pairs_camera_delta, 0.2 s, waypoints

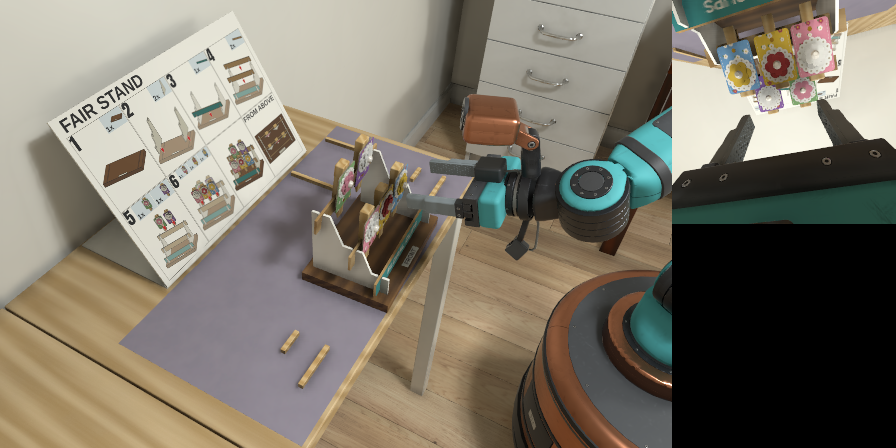R 133 -59 850, -86 -14 49, -47 60 -65, 80. Base. Camera 720, 0 -73 -69

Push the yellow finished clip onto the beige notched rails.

position x=+17 y=-9 z=-21 rotation rx=-2.5 ry=+2.8 rz=-4.4 | base forward=+0 left=+0 turn_left=+0.0
